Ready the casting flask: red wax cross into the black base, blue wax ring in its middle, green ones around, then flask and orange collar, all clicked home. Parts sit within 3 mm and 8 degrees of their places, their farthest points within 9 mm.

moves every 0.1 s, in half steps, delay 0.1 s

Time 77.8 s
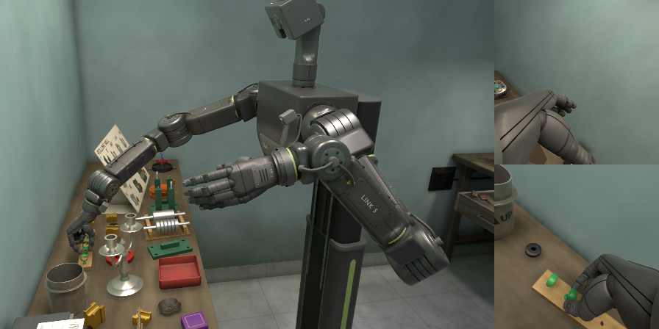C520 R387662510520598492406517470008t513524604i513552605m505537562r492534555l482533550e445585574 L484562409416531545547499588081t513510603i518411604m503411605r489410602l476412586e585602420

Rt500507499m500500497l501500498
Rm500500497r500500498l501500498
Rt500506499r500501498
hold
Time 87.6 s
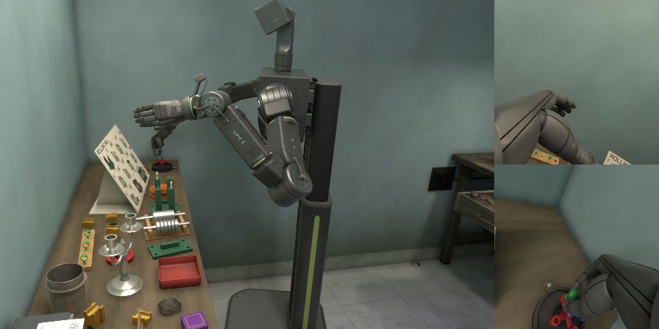C520 R399652712501599484428512569010t512523605i513554606m505537557r492534551l482534546e484579725 L436561532442531575579499562081t513510603i518411604m503410605r489410602l476412586e533602501

R503484497516500509500t500495500i499506500m500500501r500500501l500500501
Ri500505500m500499503r500500502
Rl500500501
Rt501500500m500499503r500500502l500500501
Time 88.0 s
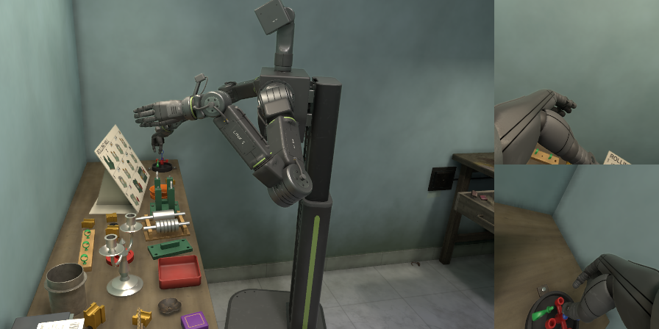C520 R399649712495600495428500570017t512519605i512559606m505537558r492534552l482534546e485578725 L436561532442531575579499562081t513510603i518411604m503410605r489410602l476412586e533602501

Rm500500502l500500501
Rr500500502l500500501
Rm500501501l500500501
R503494497m500501501l500500501
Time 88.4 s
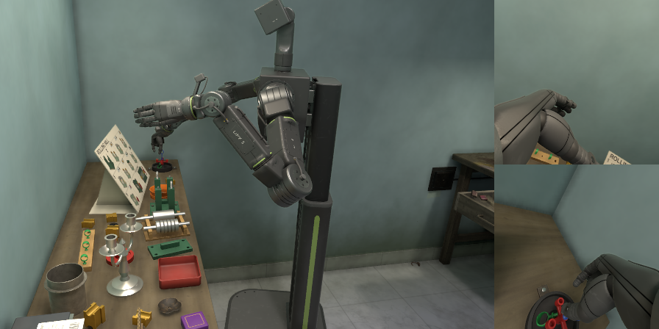C520 R399649712495600494428500569017t513519605i513561606m505536561r492534554l482534548e485578725 L436561532442531575579499562081t513510603i518411604m503410605r489410602l476412586e533602501

R502484490r500499501
R504478480505496498500m500500501l500499502
R504478469514490493500
R507486464524484489500
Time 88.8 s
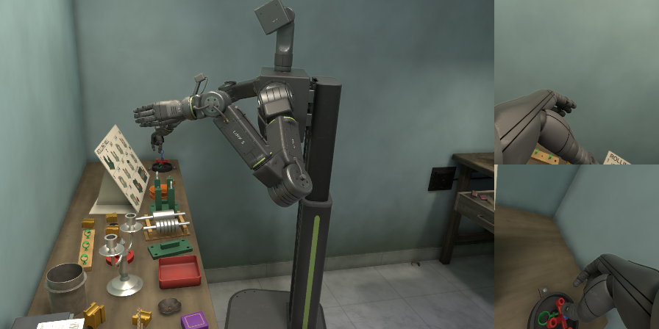C520 R400647710496600496427500569017t513519605i513561606m505537562r492533555l482533549e484578726 L436561532442531575579499562081t513510603i518411604m503410605r489410602l476412586e533602501

R507492462530482486500
R507496464532480485500e469494472
R508500466533478483500e467494469
R509506469533478483500e468498467
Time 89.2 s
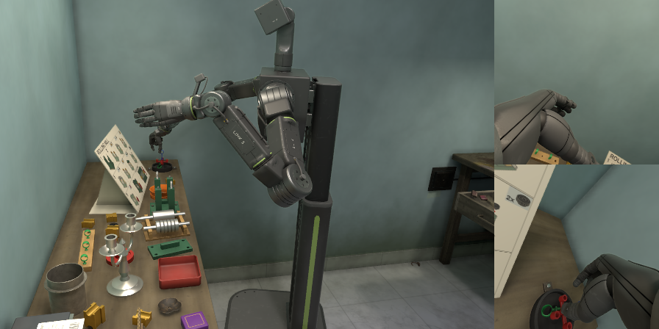C520 R401645704504599514420495559017t513519605i513561606m505536562r492533555l482533550e480577722 L436562532442531575579499562081t513510603i518411604m503410605r489410602l476412586e533602501

R508512471533478483500e473502467
R507520477533478483500
R505524483535478484500
R505528489535478484500
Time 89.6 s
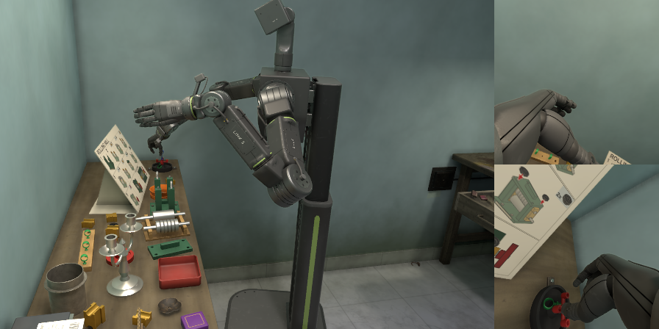C520 R402648699511592537411493545017t513519605i513561606m505536562r492533555l482533550e474578715 L436561532441531575579499562081t513510603i518411604m503410605r489410602l476412586e533602501

R502530494532476485500
R502532496532476485500
R503532499532478485500
R504530500530480486500
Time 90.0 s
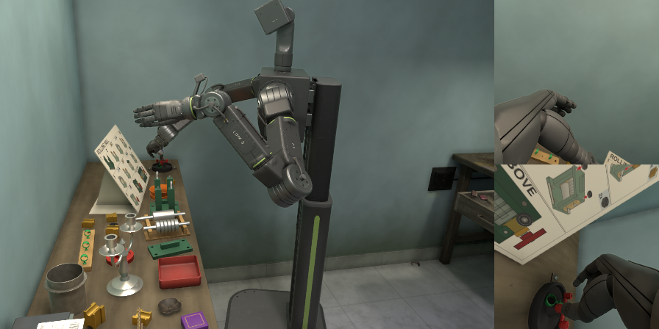C520 R402654699512581557405494530017t513519605i513561606m505536562r492533555l482533550e471581709 L436562532442531575579499562081t513510603i518411604m503410605r489410602l476412586e533602501

R504528502524484489500
R502522501516488492500
hold
hold
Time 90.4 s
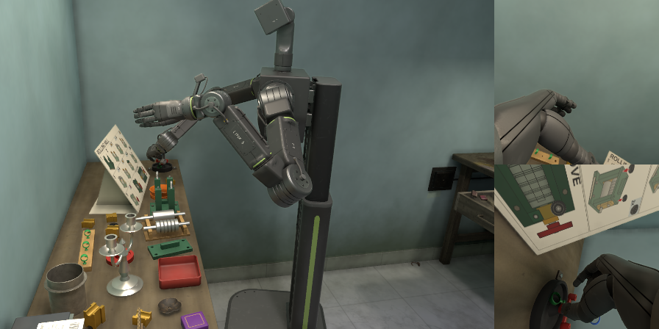C520 R402658699512573567402496522017t513519605i513561606m505536562r492533555l482533550e469583705 L436562532442531575579499562081t513510603i518411604m503410605r489410602l476412586e533602501

hold
hold
R504508510
R509518519497498501500
R510530528497496501500
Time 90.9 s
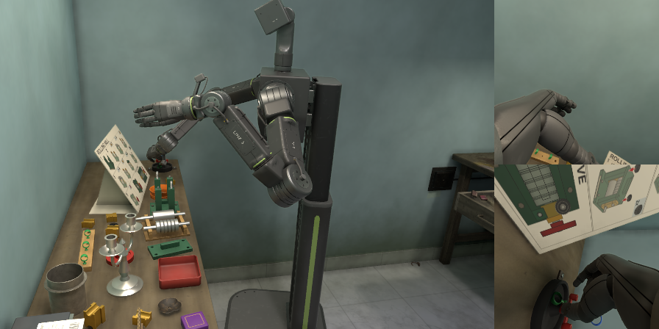C520 R402659701512573567402497521017t513519605i513561606m505536562r492533555l482533550e470584705 L436562531442531575579499562081t513510603i518411604m503410605r489410602l476412586e533602501

R509536530e508510506
R505534524498498499500
R503528514
R501516507
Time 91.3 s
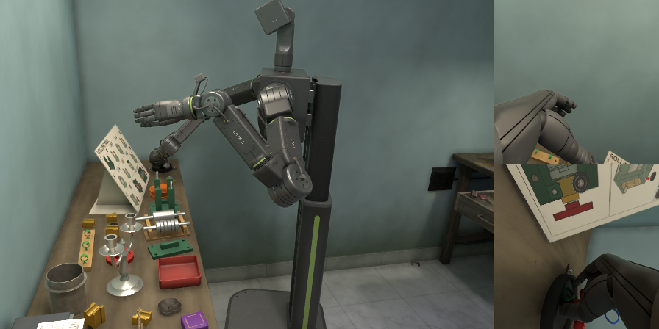C520 R403665705511574566402497520017t513519605i513561606m505536562r492533555l482533550e471586706 L436561532442531575579499562081t513510603i518411604m503410605r489410602l476412586e533602501

hold
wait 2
Rt500506500i500493500
hold
Rt500506499i500492499
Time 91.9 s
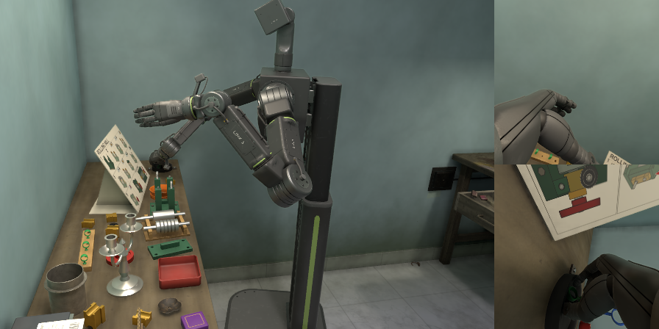C520 R403666705511574566402497520015t513520605i513559606m505536562r492533555l482533550e471587705 L436561532442531575579499562081t513510603i518411604m503410605r489410602l476412586e533602501

Rt500506499i501492499
Rt500502499i500496499
Rt500506498i501493498m500500498r500501499l501500499
Ri501494498m500500497r500500498l501500498
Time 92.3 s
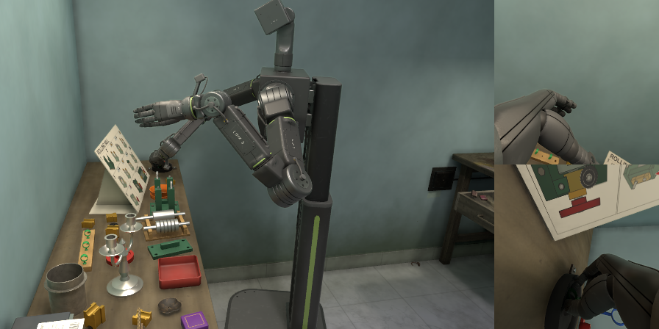C520 R403666705511574566402497520008t513524605i513553606m505536562r492533555l482533550e471587705 L436562532442531575579499562081t513510603i518411604m503410605r489410602l476412586e533602501

Rt501507499r500500497
Rt501506499m500500497l500500498
hold
Rm500500498r499501498l500500498
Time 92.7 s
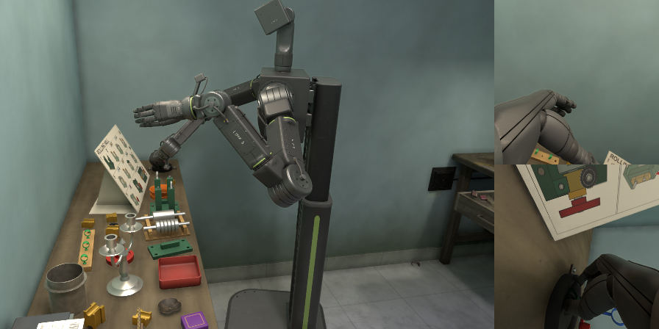C520 R403666705511574566402497520008t513524605i513553605m505537559r492534553l482533548e471587705 L436562532442531575579499562081t513510603i518411604m503410605r489410602l476412586e533602501

hold
R501496498
R495492496
R490484492
R487480490
